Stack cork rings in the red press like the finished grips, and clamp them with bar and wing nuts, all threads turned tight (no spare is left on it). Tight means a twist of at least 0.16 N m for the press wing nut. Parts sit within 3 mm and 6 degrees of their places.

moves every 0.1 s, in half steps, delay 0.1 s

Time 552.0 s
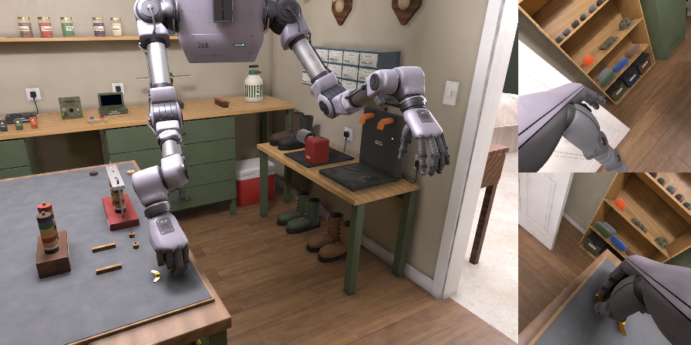C521 R451639446500600500557500418006t515533625i521554625m505555626r489540565l473538558e428567541 L601582481500600500479500598096t515512623i526395624m505394625r484394622l460398603e566560575

R500498500m500491496r500500497
R500492500t501517495m500490495r500500497l500500498
R500478500500502500500l500500498
R498456500t501516495r500500497l500500498
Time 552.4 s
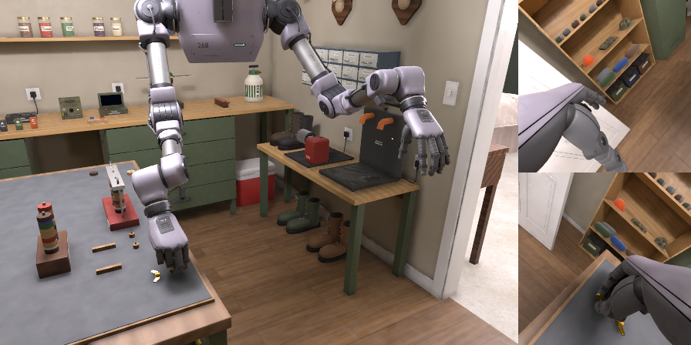C521 R451637446500600500557500418005t515534625i521554625m505555626r489540561l473538556e428567542 L601582481500600500479500598096t515512623i526395624m505394625r484394622l460398603e566560575

R486438505500502500500
R455432517500506500500r500501497l500501498
R428434526500510500500
R417440531500514500500
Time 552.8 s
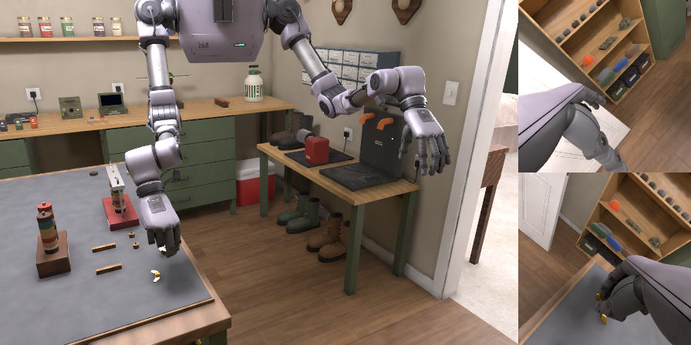C521 R443623450500600499553499415005t515534625i521554625m505555626r488541557l473538553e423571549 L601582481500600500479500598096t515512623i526395624m505394625r484394622l460398603e566560575

R413442531502514500500r500501499l500501498
R413442533502514500500
R413444531500514500500
R413444533500514500500r500501499l500501499
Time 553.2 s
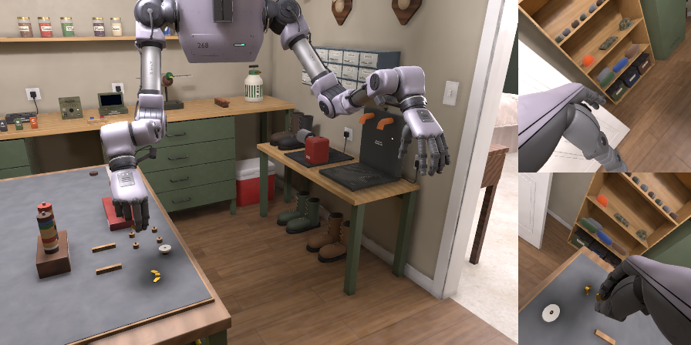C521 R424610457500600499543499410005t515534625i521554625m505555626r488542557l472539551e408575557 L601582481500600500479500598096t515512623i526395624m505394625r484394622l460398603e566560575

R411442533502514502500
R413444531502514500500
R419448529502514500500
R428454526500512500500
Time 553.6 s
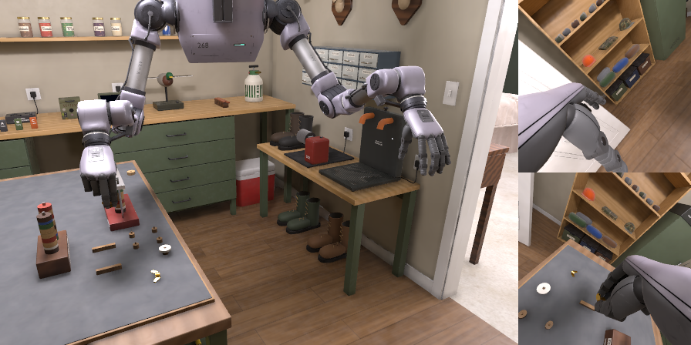C521 R405598464500600500533500406005t515534625i521554625m505555626r488543556l472540551e385571563 L601582481500600500479500598096t515512623i526395624m505394625r484394622l460398603e566560575

R448464520500508500500
R473482511
hold
hold
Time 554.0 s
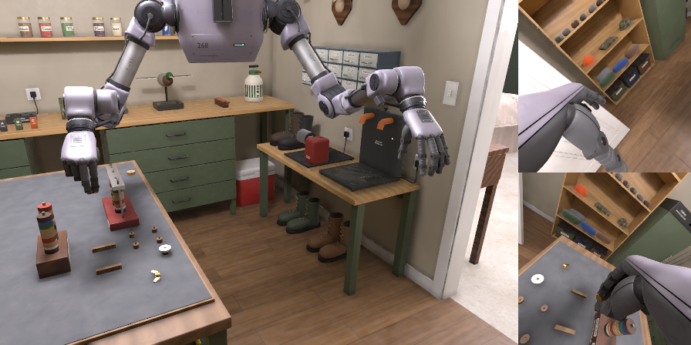C521 R398593466500600500530500405005t515534625i521554625m505555626r488543556l472540551e373567566 L601582481500600500479500598096t515512623i526395624m505394625r484394622l460398603e566560575

hold
hold
Rm500489494
B494500500
B482501500
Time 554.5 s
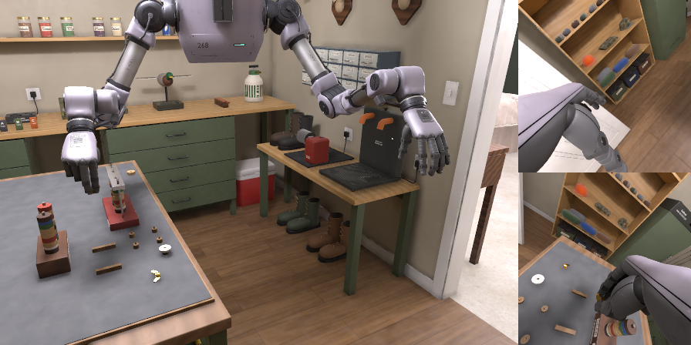C521 R398593466500600500530500405005t515534625i521554625m505555626r488543556l472540551e373567566 L601582481500600500479500598096t515512623i526395624m505394625r484394622l460398603e566560576

B467502500
B454503501
B447504501
B444504501
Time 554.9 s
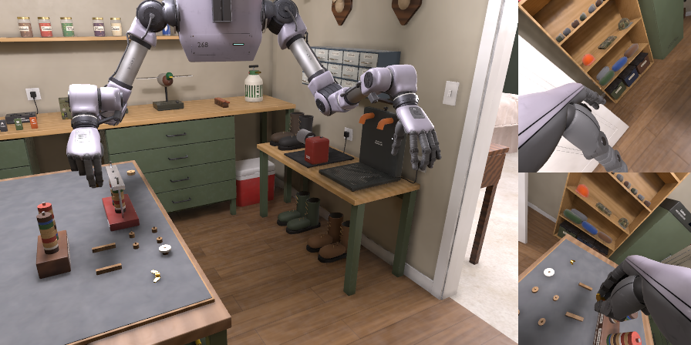C521 R396593482500600500530500405005t516534625i521554625m505555626r488543556l472540551e371567584 L599582497500600500478500598096t515512623i526395624m505394625r484394622l460398603e563560594

B448504500
B456503500
B470502500
B486501501
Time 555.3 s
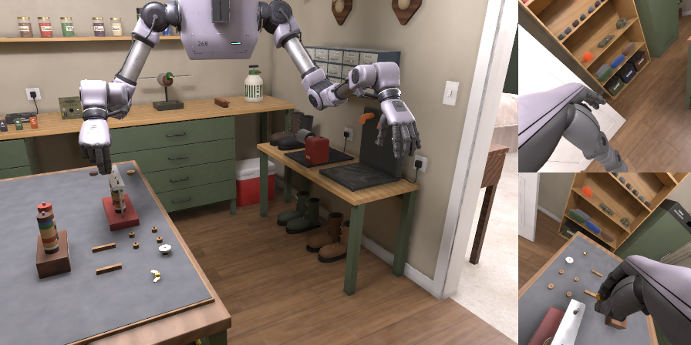C521 R393593503500600500530500405005t516534625i521554625m505555626r488543556l472540551e368567603 L596583519500600500478500598096t515512623i526395624m505394625r484394622l460398603e560560613

hold
hold
hold
hold
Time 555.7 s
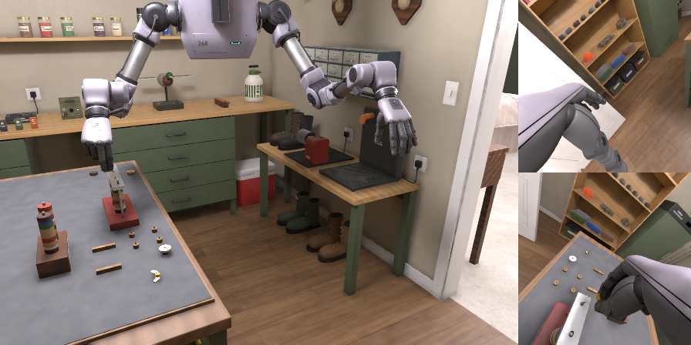C521 R393593504500600500530500405005t516534625i521554625m505555626r488543556l472540551e368567604 L596582520500600500478500598096t515512623i526395624m505394625r484394622l460398603e560560614

hold
R498506504
R497512506
R498512504
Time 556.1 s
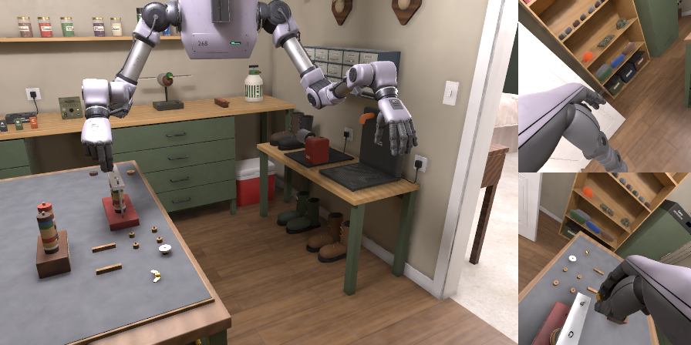C521 R393594505500600500530500405005t516534625i521554625m505555626r488543556l472540551e368567605 L596582520500600500478500598096t515512623i526395624m505394625r484394622l460398603e560560614

R500508502
R500504500
hold
R500500500
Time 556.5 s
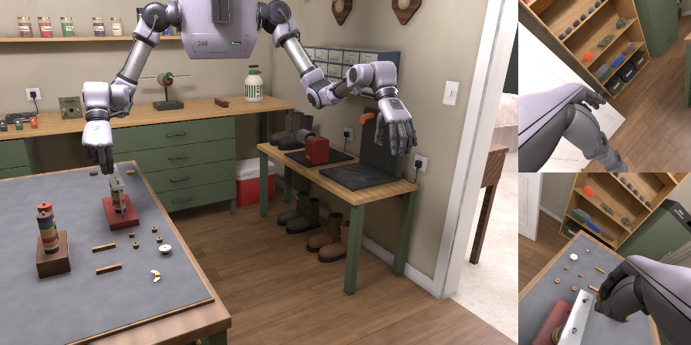C521 R393596505500600500530500405005t516534625i521554625m505555626r488543556l472540551e368567605 L596582520500600500478500598096t515512623i526395624m505394625r484394622l460398603e560560614

hold
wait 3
R502500498
Rt499516495i500495499m500488494
hold
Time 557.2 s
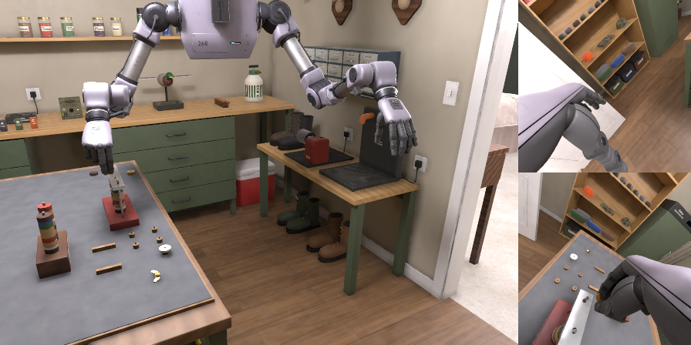C521 R393596505500600500530500405005t516534625i521554625m505555626r488543556l472540551e368567605 L596582520500600500478500598096t515512623i526395624m505394625r484394622l460398603e560560614

hold
hold
R514504503
R527506505
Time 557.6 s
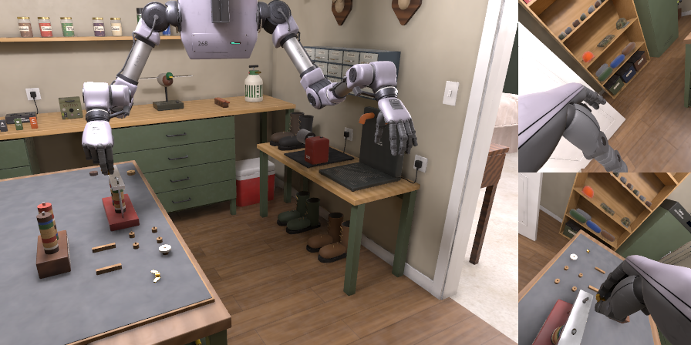C521 R393596505500600500530500405005t515534625i521553625m505555626r488543556l472540551e370568605 L596582520500600500478500598096t515512623i526395624m505394625r484394622l460398603e560560614

R529508505
R519508504
R510510503
R504510502
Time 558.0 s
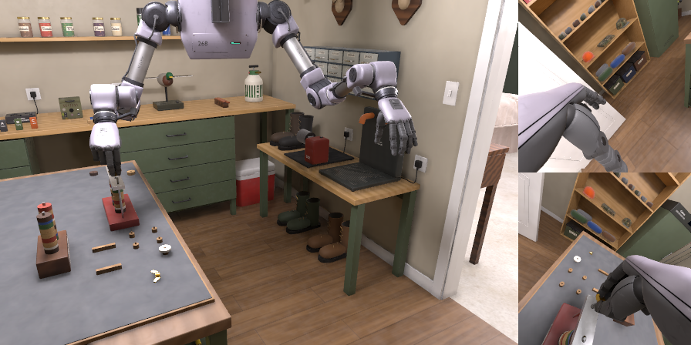C521 R398597506500600500530500405005t515534625i521553625m505555626r488543556l472540551e376571606 L596582520500600500478500598096t515512623i526395624m505394625r484394622l460398603e560560614

R500508500
R500508500t501516495m500489494
R500510500
R500510500
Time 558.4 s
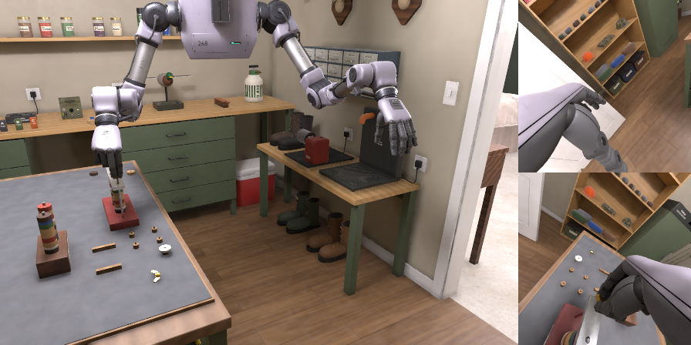C521 R398599506500600500530500405005t515534625i521553625m505555626r488543556l472540551e377571606 L596582520500600500478500598096t515512623i526395624m505394625r484394622l460398603e560560614

hold
hold
hold
R500502502
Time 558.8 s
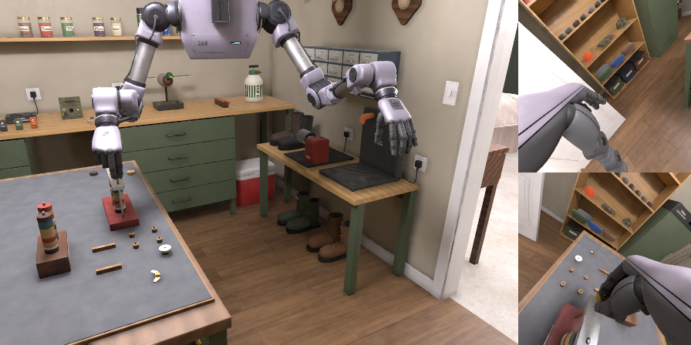C521 R398599506500600500530500405005t515534625i521553625m505555625r488543556l472540551e377571606 L596582520500600500478500598096t515512623i526395624m505394625r484394622l460398603e560560614

R500496502
R500498502
hold
R502506500
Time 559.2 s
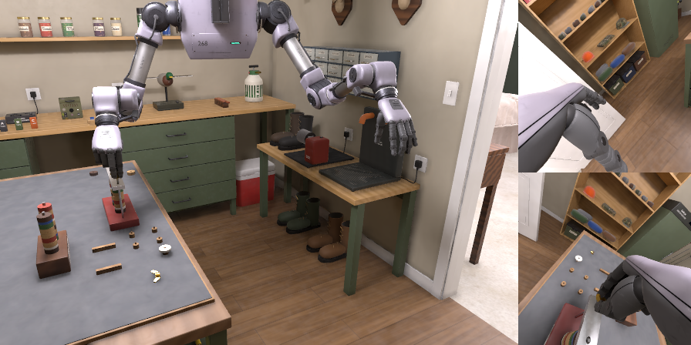C521 R398599506500600500530500405005t515534625i521553625m505555625r488543556l472540551e377571606 L596583520500600500478500598096t515512623i526395624m505394625r484394622l460398603e560560614

R502510500
hold
hold
hold
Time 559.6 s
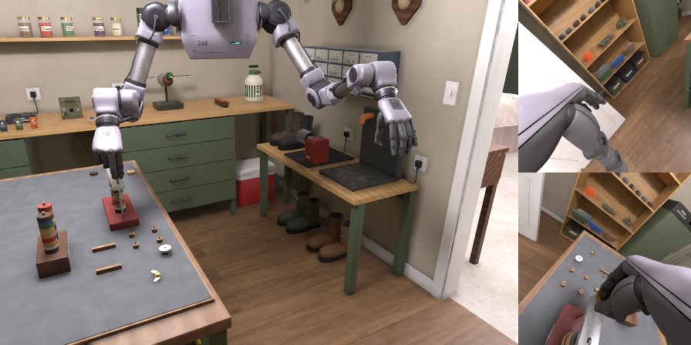C521 R399600506500600500530500405005t515534625i521553625m505554625r488543556l472540551e378572606 L596582520500600500478500598096t515512623i526395624m505394625r484394622l460398603e560560614

R498500500
R498496500
R498496498
R500500498
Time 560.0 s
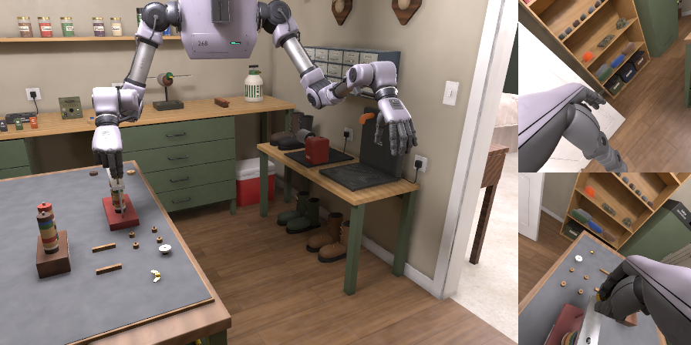C521 R399599506500600500530500405005t515534625i521553625m505555625r488543556l472540551e377571606 L596583520500600500478500598096t515512623i526395624m505394625r484394622l460398603e560560614

R500506498
R500508500
R498508500
hold
